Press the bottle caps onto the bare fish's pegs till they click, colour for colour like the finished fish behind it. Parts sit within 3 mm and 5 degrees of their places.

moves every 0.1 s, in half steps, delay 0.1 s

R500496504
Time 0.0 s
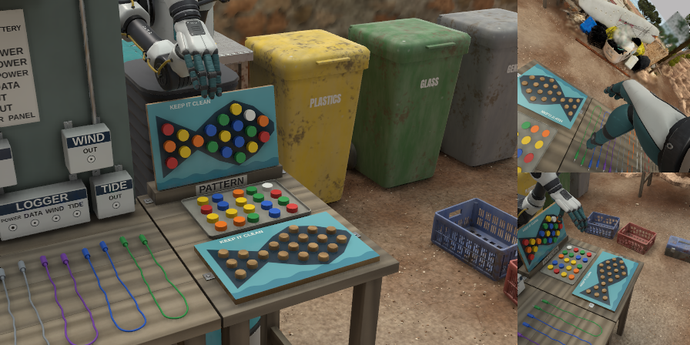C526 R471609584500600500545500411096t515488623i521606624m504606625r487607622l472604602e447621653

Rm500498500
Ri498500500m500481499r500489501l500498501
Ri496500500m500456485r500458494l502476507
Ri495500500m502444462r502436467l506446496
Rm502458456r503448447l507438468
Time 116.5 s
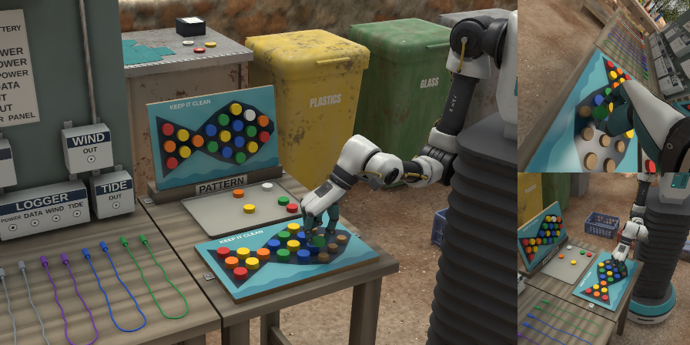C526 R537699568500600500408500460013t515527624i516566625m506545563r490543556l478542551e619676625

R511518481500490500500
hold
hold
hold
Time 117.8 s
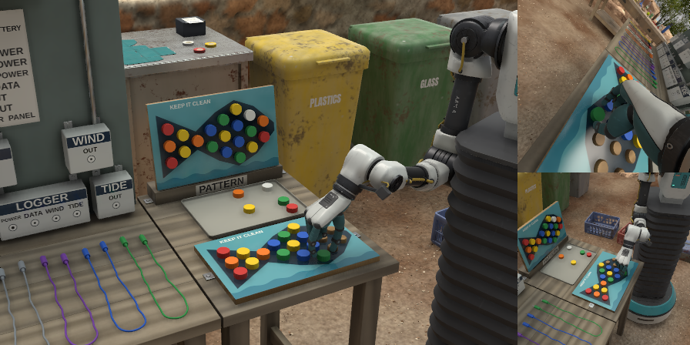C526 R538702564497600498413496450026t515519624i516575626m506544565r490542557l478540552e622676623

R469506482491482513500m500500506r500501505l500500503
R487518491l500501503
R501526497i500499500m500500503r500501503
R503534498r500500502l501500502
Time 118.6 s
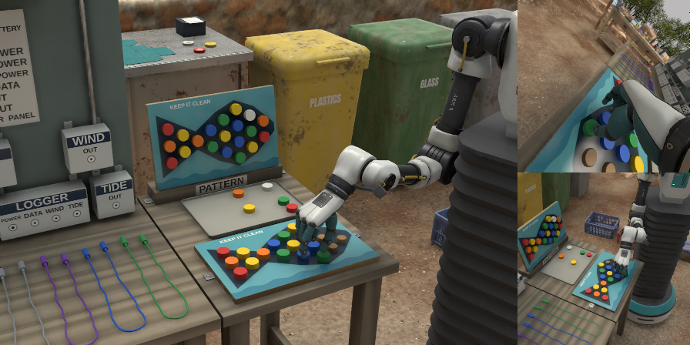C526 R532701560489599491421486441029t514516624i515576625m506543574r490541565l479539559e617675626

Rt501504501l500500501
R503518501t501505501
R503490501
R498474511499508503500
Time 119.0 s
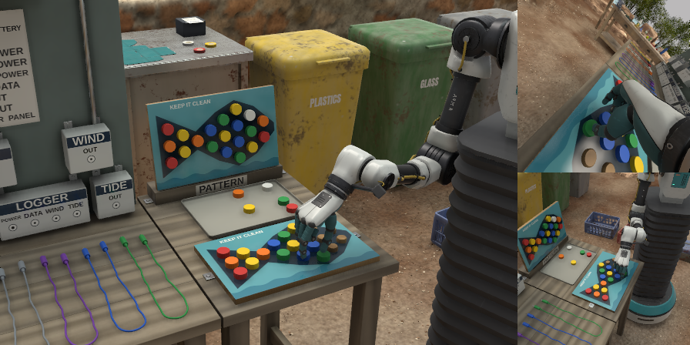C526 R532701560490599492421487440029t515516624i515576625m506543574r490540566l479539560e617675625

R491472534501522502500t501502500
R489484564502534499500t500498500
R482494590503540498500t500498499
R475496604505540497500
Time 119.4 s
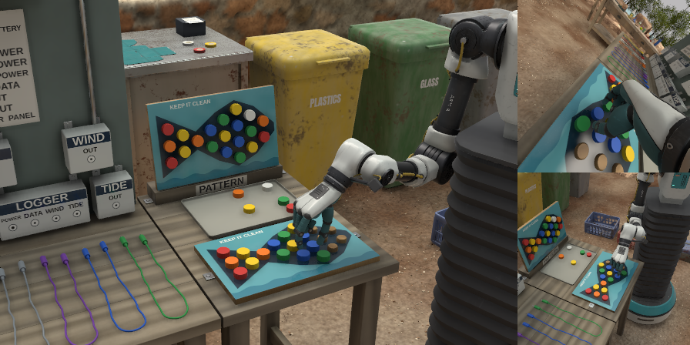C526 R530698567490599494414488451025t516520625i515576625m506543574r490540566l479539560e616676629

R470496612505540497500
R470496612505540497500t500499500
R470498612504540495500
R472498608506538494500
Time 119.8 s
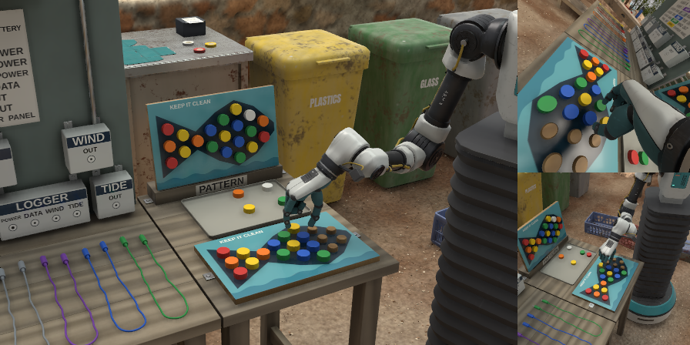C526 R525698589491600500403492476027t515518624i515576625m506543574r490540566l479539560e611673647

R471498609507538496500
R472496608507538496500
R471496609504540495500
R471498609504540495500
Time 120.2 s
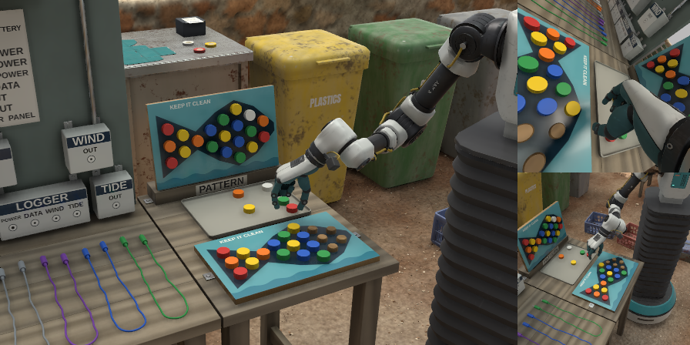C526 R519698611495600505400495502028t515517624i515576625m506543574r490540566l479539560e602663666

R471498609505540497500
R472498611507540496500
R471496609506538494500
R471498607504538495500
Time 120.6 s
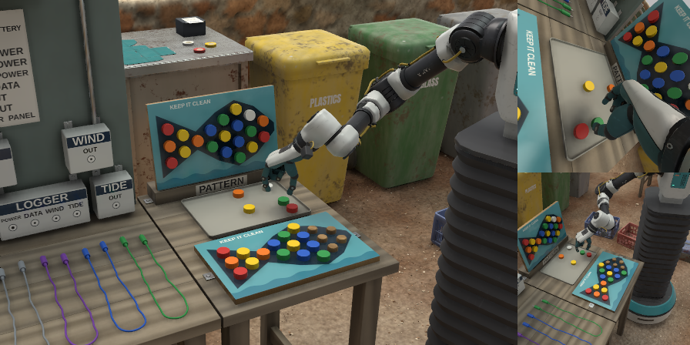C526 R514698634500600508404498529028t515517624i515576625m506543574r490540566l479539560e592644683

R471504599505540497500
R476512585505538497500
R483520559505532497500
R492518531503522498500
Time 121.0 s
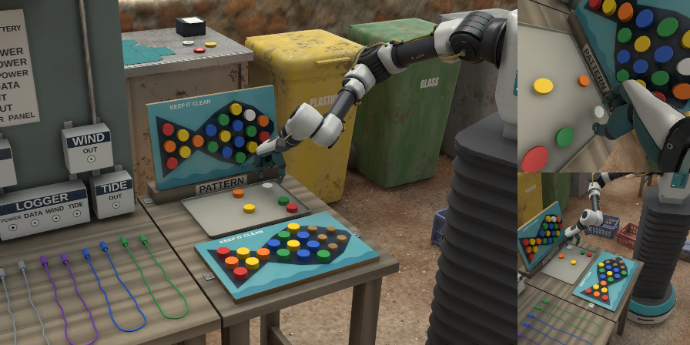C526 R508700654506599510415500553028t515517624i515576625m506543574r490540566l479539560e584627690

R500512512
R501500502502504499500
hold
hold
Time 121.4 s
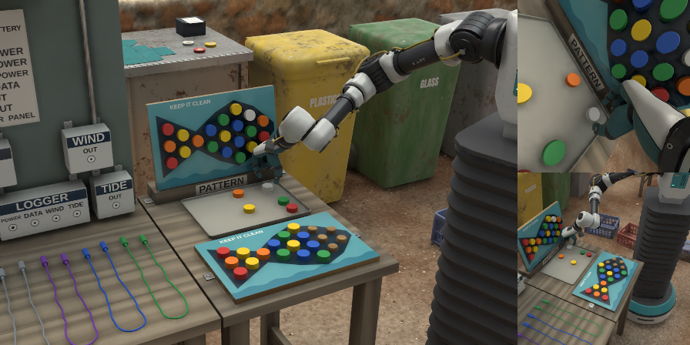C526 R507703659509599511421500562028t515517624i515576625m506543574r490540566l479539560e585634687

R502512496t500505500i500495500
R502526496501498502500
R502530496t500505500i500495500
R502520496t500504500i500494500
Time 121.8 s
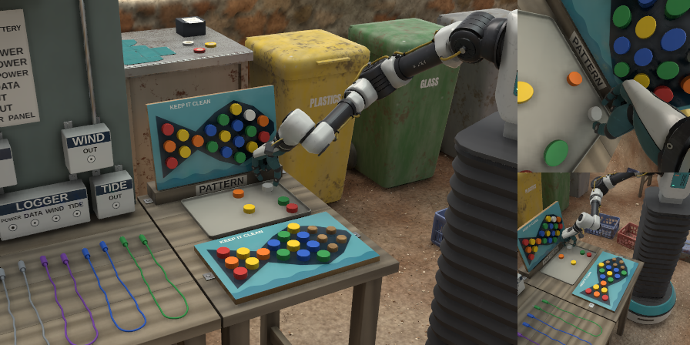C526 R507705658509599511421500562023t515520624i515573626m506543574r490540566l479539560e587639685

R501510497t500504500i500494500
Rt500504500i500494500
Rt499504500i500494500
R502492499t500504499i501495499
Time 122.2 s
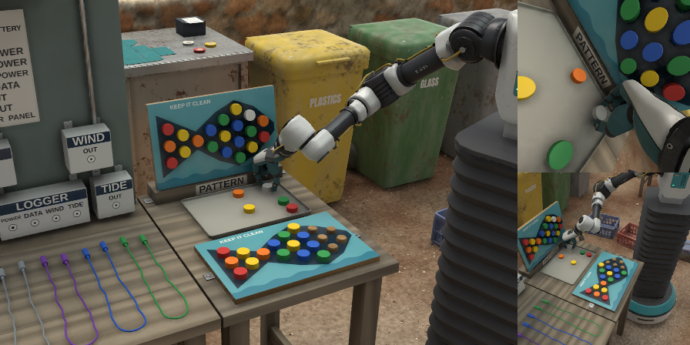C526 R507708658508599511421499561016t515524624i515568626m506543574r490540566l479539560e589643683

R502476496t501511497i502488496m500500498r500500498l500500498
R505462492t502519495i503482494m500500497r500500497l501500497
R513456472t502520494i502481493m500500497
R524460449500498500500t502521494m500500497r500500497l501501497
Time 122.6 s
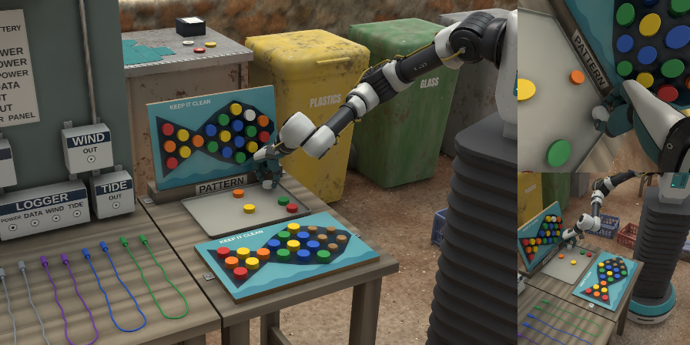C526 R507705658508599511421499561014t515525624i516565625m506544572r490540564l479539558e588639685

R536468420500496500500i503481494m500500497r500500497
R545474400m500500497l500500498
R549484388500496500500m500500497r500500497l500500498
R550492385
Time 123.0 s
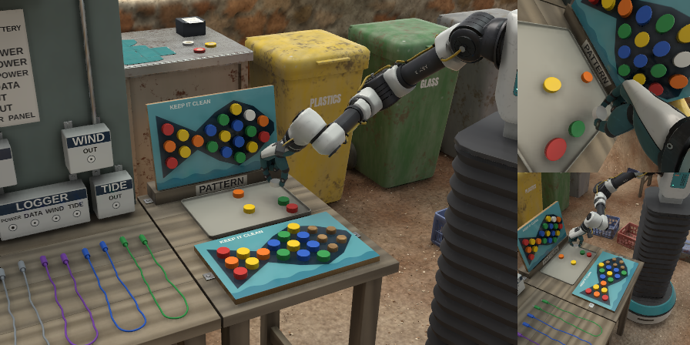C526 R513699644507599511420499560013t515526624i515565625m507544569r490540561l479540555e590647679

R550496385502496499500m500500497r500501497l500501498
R549498388502496499500
R550498389m500500497l500501498
R550500389500496500500m500501498r499501499
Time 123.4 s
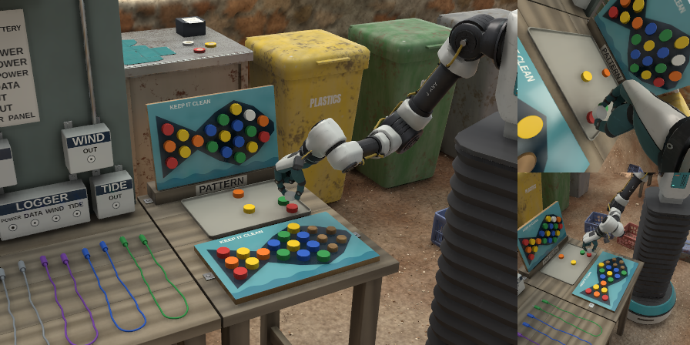C526 R523698622507599512418499558013t515526624i515565625m507544565r491541558l479541553e600667653

R546502394500496500500
R542508406500496500500
R532518432500496500500t503520495m500501499r500501499l500501499
R521524455
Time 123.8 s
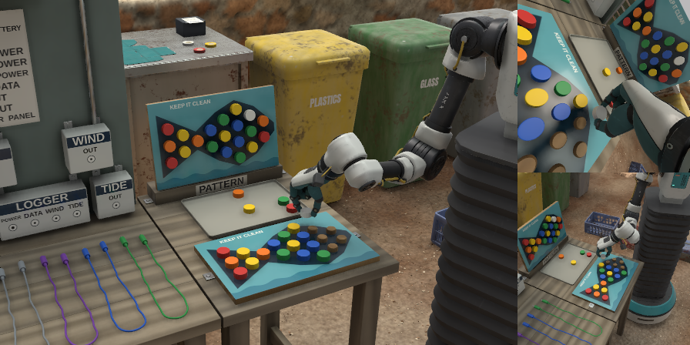C526 R532699601507599512417499556014t515526624i515565625m507545563r490542557l478541552e610674628

R510518479
hold
hold
R503496501
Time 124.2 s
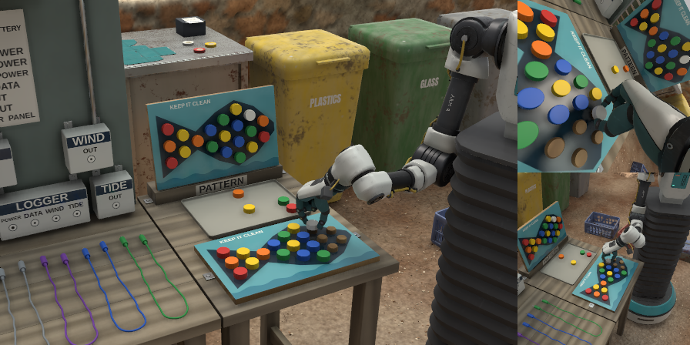C526 R534702595507599512416499555014t516526624i515565625m507545563r490542556l478542551e614675622

hold
R503504501t501510498i501490498
R502518503t499500500i500499500
R502518503t500498500i500502500
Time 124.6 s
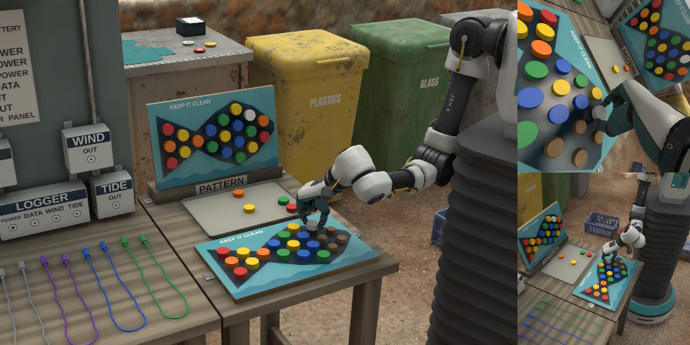C526 R534703595507599512416499555015t516526624i515566626m507545563r490542556l478542551e614675622

R504506502t500496500i500504500
R503486501498500504500t500491500i500510500m500499503r500499502l500499501
R501470502496498512500m500499506r500497503l501497503
R490466511494498520500t500495500r500498506l500498504
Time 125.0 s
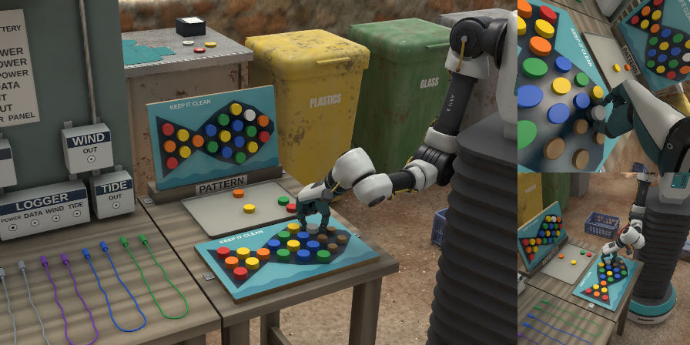C526 R534704595505599511416498554024t515519625i515573626m507545564r490542557l478542551e615675623

R473478525494498528500t500499500m500500506l501498506
R468496528495500525500t500501500m500500505r500500503
R480514517497500514500m500499505r500500502l501500504
R496524505499500506500r500500502l500500502
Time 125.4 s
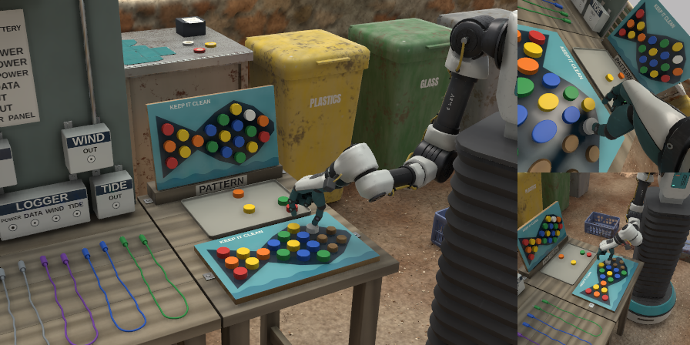C526 R529701600489599508417487554029t515516625i515577626m507544572r490540562l479539557e617676630

R503532501r500500502l500500502
R503536501t500503500r500500502
Rt501503500r500500502
hold
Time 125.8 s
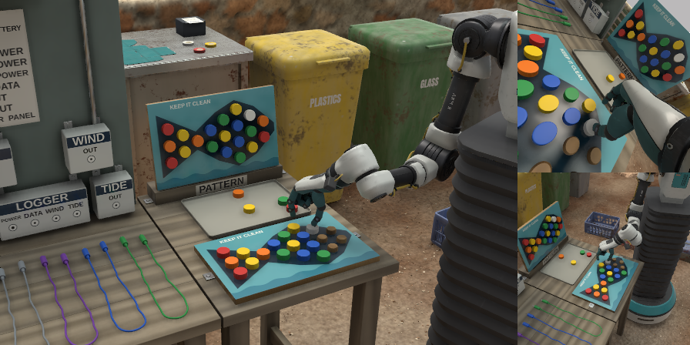C526 R529701599488599505417487554028t514517624i515577626m507543574r490540565l479539560e617675631

hold
R499502503
R500476507
R491470523504494500500t501502501
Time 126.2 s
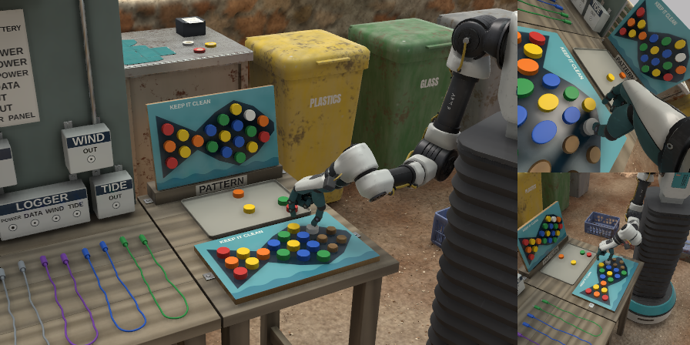C526 R529701600490599506417488554027t515518624i515577626m507543574r490540566l479539560e616675632

R488476544502488496500t500500501
R482490571503484493500t500499500
R477494591502484492500t499499500
R473496598501484490500
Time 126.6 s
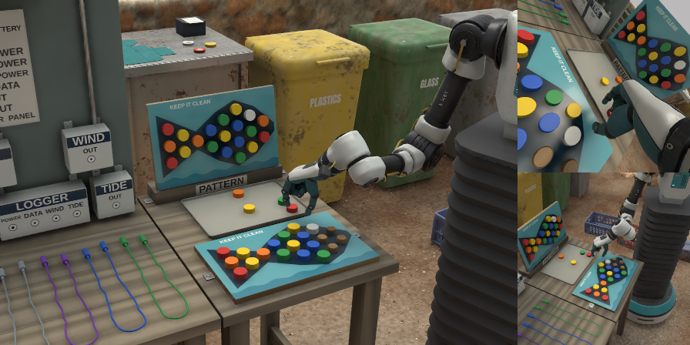C526 R525698610492599507412490547027t516518625i515577626m507543574r490540566l479539560e612674643

R472496597499486491500
R475500590500486493500
R475506583502484492500
R482514564501486490500
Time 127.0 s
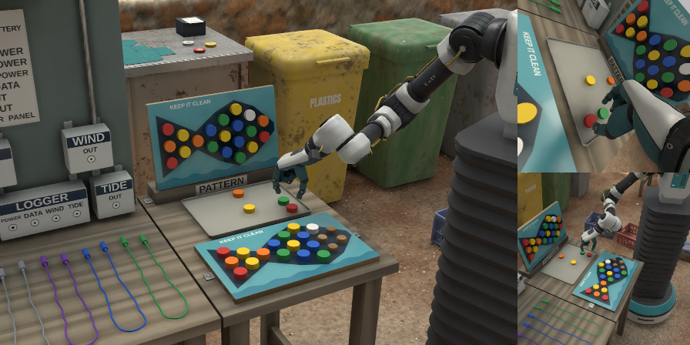C526 R520699630498600506407496537027t515518625i515577626m507543574r490540566l479539560e600657675

R488520541500488493500
R494518520500492496500
hold
hold
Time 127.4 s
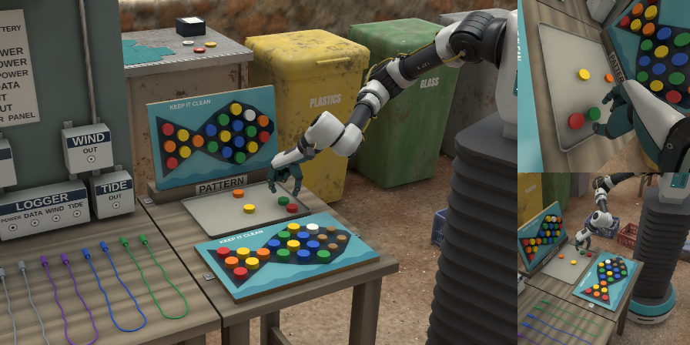C526 R518702638502600506405500530027t515518625i515577626m507543574r490540566l479539560e593639689

hold
R499512498503502501500t500506500i500494500
R498528497
R500530496i500494500
